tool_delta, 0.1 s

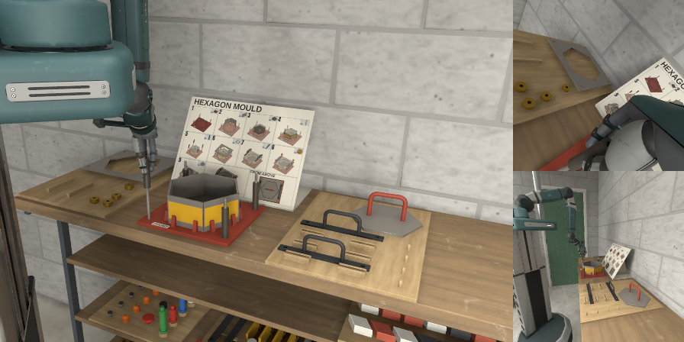R -273 397 1066, 0 100 0, 2 0 100, 9, tips 15 34 124, 22 57 126, 4 57 125. Base. Camera 553, 1 35 94, 100 -3 0

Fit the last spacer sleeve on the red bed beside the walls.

R501500523500500500491t502511497i499491497m500497499 B500500500
